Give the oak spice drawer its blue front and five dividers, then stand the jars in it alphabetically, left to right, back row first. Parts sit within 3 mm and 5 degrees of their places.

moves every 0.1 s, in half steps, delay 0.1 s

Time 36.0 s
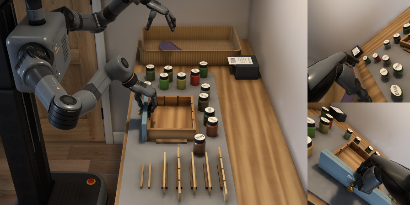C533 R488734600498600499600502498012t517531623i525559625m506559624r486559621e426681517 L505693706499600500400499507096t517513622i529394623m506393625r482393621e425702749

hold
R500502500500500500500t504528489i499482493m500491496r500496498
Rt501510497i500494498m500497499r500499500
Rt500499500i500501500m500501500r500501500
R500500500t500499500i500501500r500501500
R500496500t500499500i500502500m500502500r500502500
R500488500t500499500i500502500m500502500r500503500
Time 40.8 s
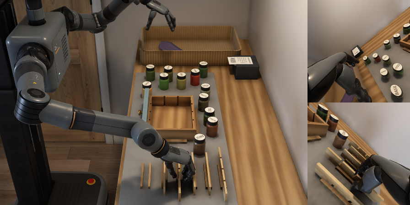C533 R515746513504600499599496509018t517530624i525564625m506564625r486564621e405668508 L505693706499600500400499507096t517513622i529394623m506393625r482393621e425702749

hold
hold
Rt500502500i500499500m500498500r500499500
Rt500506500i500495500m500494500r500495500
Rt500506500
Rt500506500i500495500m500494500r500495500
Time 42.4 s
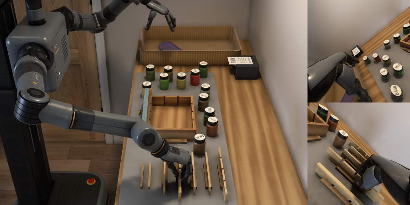C533 R515745513504600499599496509000t517540623i524557624m506555624r487552621e404668508 L505693705499600500400499507096t517513622i529394623m506393625r482393621e425702749

R502424520500500502500
R502426544500500504500
R504446573501500506500
R508468589501500508500e526496506
R510488597501500510500
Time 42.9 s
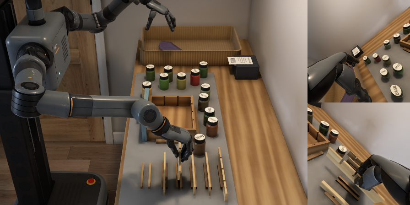C533 R515728523502600499600498509000t517540623i524557624m506554624r487552621e403663508 L505693706499600500400499507096t517513622i529394623m506393625r482393621e425702749

R509498601501500510500
R509500601501500510500
R507498599501500510500
R507498599501500508500
R509500601499500508500
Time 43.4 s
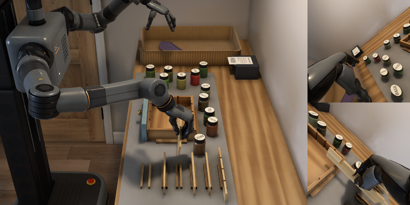C533 R518727550493600500599507508000t517540623i524557624m506554624r487552621e415667511 L505693706499600501400499507096t517513622i529394623m506393625r482393621e425702749

R509500601499500508500
R507500599501500510500e563516536
R507498599501500510500e565510542
R508498597501500508500e558512543
R508500591501500508500e556514547
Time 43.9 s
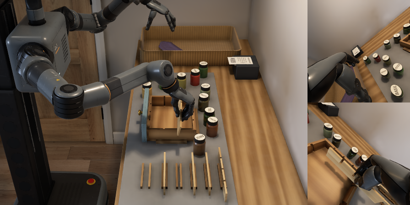C533 R520727578484599500598516508000t517540623i524557624m506554624r487551621e432672520 L505693705499600501400499507096t517513622i529394623m506393625r482393621e425702749

R506504571e545510540
R502512542500498502500
R500512518
hold
hold
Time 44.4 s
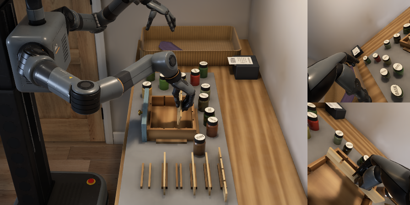C533 R522729594480598500598520509000t517540623i524557624m506554624r487551621e441675529 L505693706499600500400499507096t517513622i529394623m506393625r482393621e425702749

hold
Ri498478489m500490495
hold
hold
R498502500502498498500
R496504500505496494500
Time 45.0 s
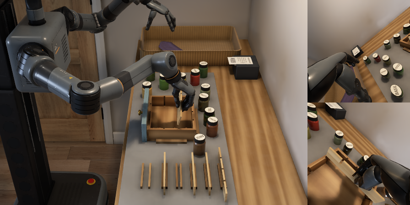C533 R522729594480598500598520509000t517540623i524557624m506554624r487551621e441675529 L505693706499600500400499507096t517513622i529394623m506393625r482393621e425702749

R496506500505496492500
R496506500505496494500
R498506500502498496500
R500510500
R500510500
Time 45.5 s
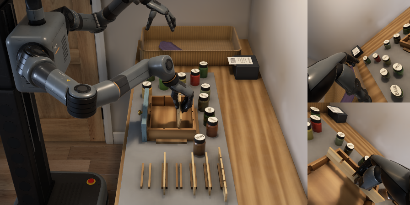C533 R521731594485599503598515512000t517540623i524557624m506554624r487551621e439676526 L505693705499600500400499507096t517513622i529394623m506393625r482393621e425702749

R502510500
R506506499
R506502499500500498500
R500500500499500486500
R492502499498500472500
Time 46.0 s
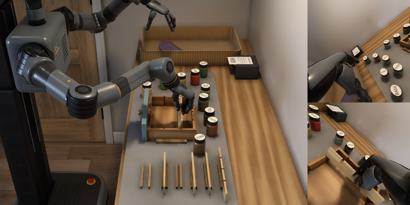C533 R522732594487599502598513512000t517540623i524557624m506554624r487551621e439678527 L505693706499600500400499507096t517513622i529394623m506393625r482393621e425702749

R486504499499500466500
R484506501499500468500
R490510501500500480500
R494512501
hold
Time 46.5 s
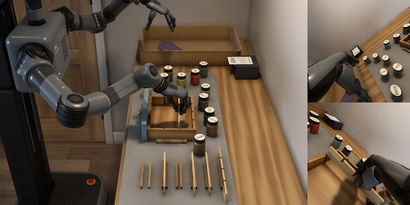C533 R520734594511599502599489512000t517540623i524557624m506554624r487551621e431682521 L505693705499600500400499507096t517513622i529394623m506393625r482393621e425702749

Rt505535481
hold
hold
hold
R500488500
R500476500
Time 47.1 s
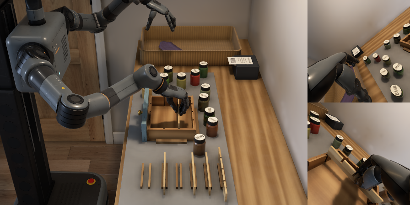C533 R520734594511599502599489512000t517540623i524557624m506554624r487551621e431682521 L505693706499600500400499507096t517513622i529394623m506393625r482393621e425702749

R502478500497500506500
R504486500497498514500e515474507
R506492501496498520500
R506496501496500522500
R506498501496498524500
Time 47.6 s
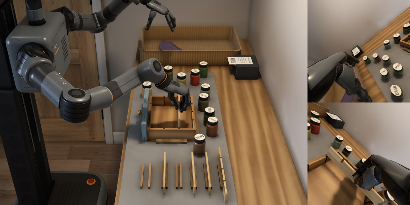C533 R520730594502600500599498513000t517540623i524557624m506554624r487551621e434677523 L505693706499600500400499507096t517513622i529394623m506393625r482393621e425702749

R506498501496498524500
R506498503496500520500
R504500502499500512500
R502500502499498506500
hold
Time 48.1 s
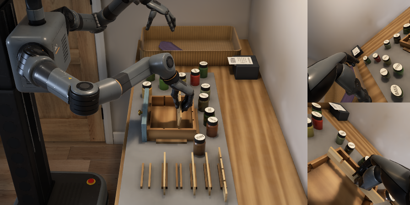C533 R521730594483599497598517514000t517540623i524557624m506554624r487551621e440675528 L505693706499600500400499507096t517513622i529394623m506393625r482393621e425702749

hold
hold
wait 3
R498504496504502498500
R501508494508502499500
R500510496508500499500
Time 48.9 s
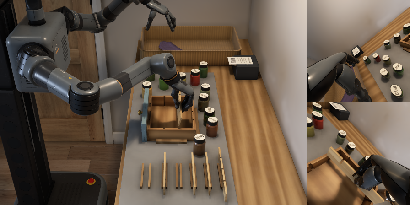C533 R521730594483598498597518514000t517540623i524557624m506554624r487551621e440675528 L505693706499600500400499507096t517513622i529394623m506393625r482393621e425702749

R500510500
R504508500
R508504501498500498500
R500500500499502486500i498477489m500491496
R492500499498502472500
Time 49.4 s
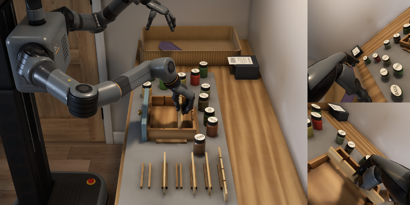C533 R522733594484599501598516515000t517539623i524557624m506554624r487551621e439677527 L505693706499600500400499507096t517513622i529394623m506393625r482393621e425702749

R488502499499500466500
R488506499499500468500
R490510499500500480500
R496510500
R498506500
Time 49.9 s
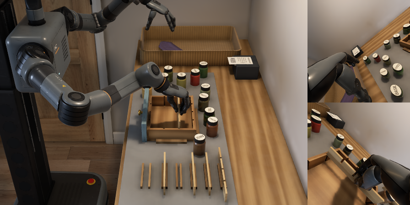C533 R520734594509600500599491514000t517540623i524557624m506554624r487551621e432681522 L505693705499600500400499507096t517513622i529394623m506393625r482393621e425702749

hold
hold
hold
hold
R500510502500500498500
R498520502t504534481i498477488
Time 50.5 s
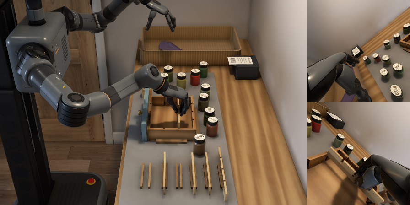C533 R520734594509600500599491514000t517540623i524557625m506554624r487551621e432681521 L505693706499600500400499507096t517513622i529394623m506393625r482393621e425702749

R498530502500500498500e500510502
R500536500
R500532500
R500526500
R500520500
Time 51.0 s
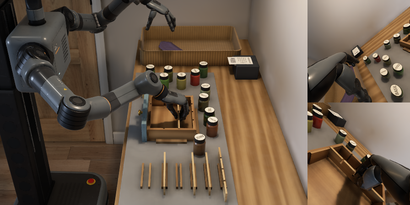C533 R520742594510599500598490514000t517539623i524557624m506554624r487551621e432685522 L505693706499600500400499507096t517513622i529394623m506393625r482393621e425702749

R500512500
hold
hold
hold
Rt502518493i499488495m500496498r500497499
R500502498t500501500i500499500m500499500r500499500
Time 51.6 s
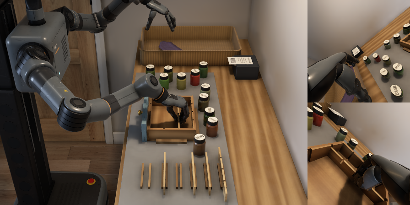C533 R520745594511599500598489514000t517539623i524557624m506554624r487551621e432686522 L505693706499600500400499507096t517513622i529394623m506393625r482393621e425702749

Rt500499500i500501500m500501500r500501500
R500500500t500499500i500502500m500502500r500502500
R500496500t500499499m500502499r500503500
R500488500t500498500i500502500m500503500r500503500
R500474500t500493500i501507500m500508500r499508500
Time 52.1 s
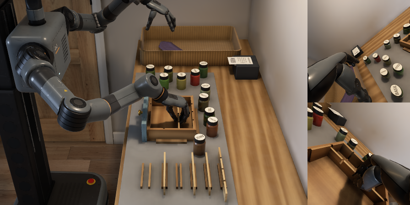C533 R520744594510599500598490514006t517536623i525560625m506556624r487554621e432686522 L505693705499600500400499507096t517513622i529394623m506393625r482393621e425702749

R498458500r499509500
R500434500i500503500r499508500
R503416492i500499500
R513428467e491452487
R526452436e481454482
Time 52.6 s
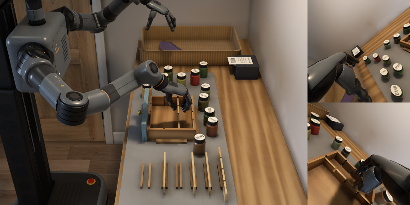C533 R521728592511599500598489514018t517530623i525565625m506564624r486564621e431680521 L505693706499600500400499507096t517513622i529394623m506393625r482393621e425702749

R533478417
R538500407
R540508405
R539510403
R538510405498502498500
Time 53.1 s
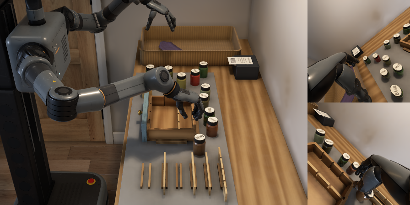C533 R530725569510599500598490514018t517530623i525564625m506564624r486564621e425672516 L505693705499600500400499507096t517513622i529394623m506393625r482393621e425702749

R538508405
R538508405
R538508405
R538508407e513498507
R538510405e519502512
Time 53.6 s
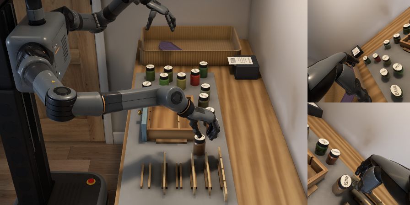C533 R541728542510599500598490514018t517530623i525564625m506564624r486564621e425672516 L505693705499600500400499507096t517513622i529394623m506393625r482393621e425702749

R538510405e525506516
R536512407498502500500
R536512409
R533518419
R521526448
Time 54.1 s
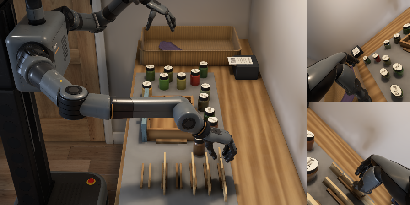C533 R551731516510599500599490513018t517530623i525564625m506564624r486564621e433674521 L505693705499600500400499507096t517513622i529394623m506393625r482393621e425702749

R508530477
R503518492
R500504498
hold
hold
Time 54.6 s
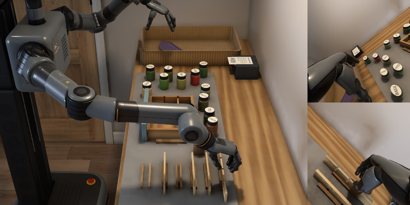C533 R553735511511599499599490513018t517530623i525564625m506564624r486564621e438678526 L505693706499600500400499507096t517513622i529394623m506393625r482393621e425702749

hold
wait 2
R498510500
R498522498
R498534498
R500536500
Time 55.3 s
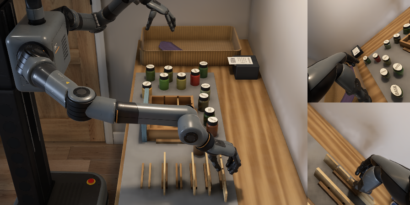C533 R552737511510599499599490513018t517530623i525564625m506564624r486564621e438679526 L505693706499600500400499507096t517513622i529394623m506393625r482393621e425702749

R500532502
R500524500
R498512498
hold
hold
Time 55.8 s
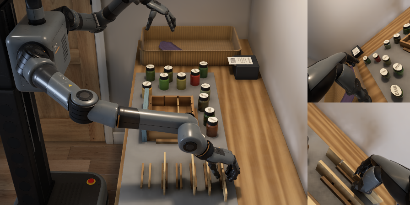C533 R552745511510599499599490513018t517530623i525564625m506564624r486564621e439683528 L505693706499600500400499507096t517513622i529394623m506393625r482393621e425702749

hold
Rt500503500i500498500m500498500r500498500
Rt500505500i500495500m500495500r500496500
Rr500496500
Rt500504500i500495500m500495500r500495500
Rt500504500i500495500m500495500r500495500
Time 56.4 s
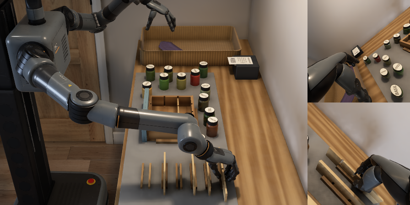C533 R552745511511599499599490513009t517534623i525559625m506560624r486560621e439683528 L505693706499600500400499507096t517513622i529394623m506393625r482393621e425702749

Rt500504500i500495500m500495500r500495500
Rt500499500i500499500m500495500r500495500
Rt500501499i500498499m500500499r501494500
Rt501516494i499490496m500497498
Rt503530487i499483493m500494496
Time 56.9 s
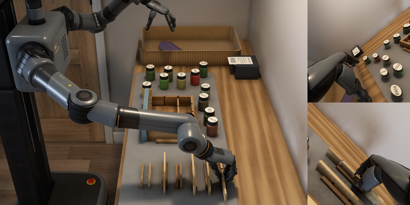C533 R552745511511599499599490513004t517535623i524556625m506554624r487552621e439683528 L505693706499600500400499507096t517513622i529394623m506393625r482393621e425702749

R500496500t505537480i498478489m500490495
R500480502t505535481i498477489r501493497
R500458502
R497430506
R490412517500500502500e478452474
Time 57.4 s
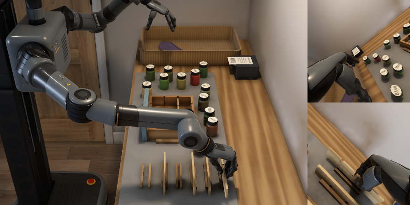C533 R552739511511599499599490513000t517539622i524556625m506554624r487551621e438681527 L505693705499600500400499507096t517513622i529394623m506393625r482393621e425702749

R476418542500500504500
R464438567499500506500
R455466582501500508500
R450488590501500508500
R450500594501500510500
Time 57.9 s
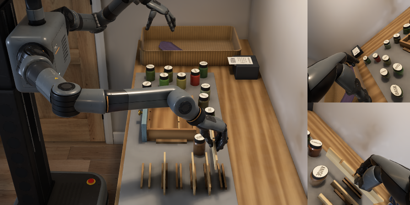C533 R543723527506600499599494513000t517539622i524556625m506554624r487551621e429670518 L505693706499600500400499507096t517513622i529394623m506393625r482393621e425702749

R450500596501500510500
R450500596501500510500e485484493
R448502594501498510500
R450500594501498510500
R450500594503500508500
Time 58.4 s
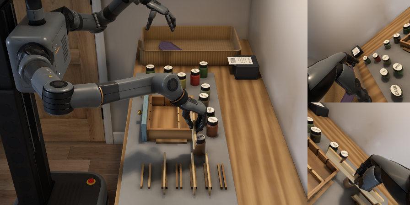C533 R529723554498600499599502513000t517539622i524556625m506554624r487551621e423666515 L505693706499600500400499507096t517513622i529394623m506393625r482393621e425702749

R450500594503500508500
R448502594501500510500
R450500594499500510500t506533483r501493496
R450502594501500510500e527502516
R452504590501498508500e527500516
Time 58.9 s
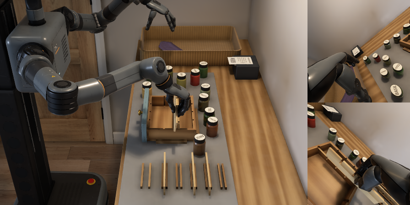C533 R515723580490599500599510512000t517539623i524556625m506553624r487550621e426667517 L505693706499600500400499507096t517513622i529394623m506393625r482393621e425702749

R455510580501498508500
R469522554t505534482r500495498
R488528525
R495520508500500502500
hold
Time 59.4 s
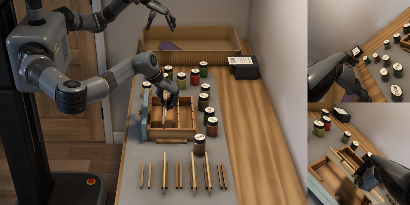C533 R507728595485599500598515513000t517539623i524556625m506553624r487550621e432669521 L505693706499600500400499507096t517513622i529394623m506393625r482393621e425702749

hold
hold
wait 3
R500510498504500502500
R502518496506498503500
R502518496t505533483r500494497
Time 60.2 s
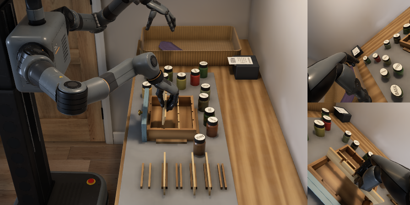C533 R507729595484599501598516513000t517539623i524556625m506553624r487550621e432670521 L505693706499600500400499507096t517513622i529394623m506393625r482393621e425702749

R502512498
R504506500502500500500
R506502501500500498500
R500500500499500486500
R492502499498500472500
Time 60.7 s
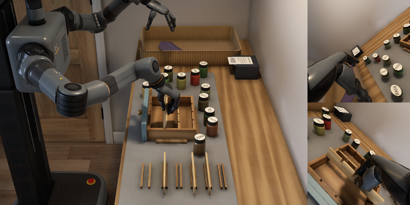C533 R508732594484599503598515514000t517539623i524556625m506553623r487550621e432672521 L505693706499600500400499507096t517513622i529394623m506393625r482393621e425702749

R486504499499500466500
R486506499499500468500
R490508501500500480500
R496508502
R498506502
